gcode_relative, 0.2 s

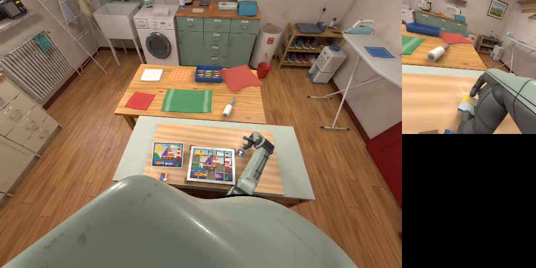R 683 228 53, -8 33 -94, 98 22 -1, 24, tips 22 26 129, 22 85 131, 8 53 77, -13 50 69. Base. Head 46 55. Camera 80 51 952, 39 41 -82, 72 -69 0

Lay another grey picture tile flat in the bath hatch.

G91 G1 X-30.6 Y19.6 Z2.8 A-0.1 B0.0 C-6.9 S8.4
M100 (ring) 0.0 0.9 -1.5
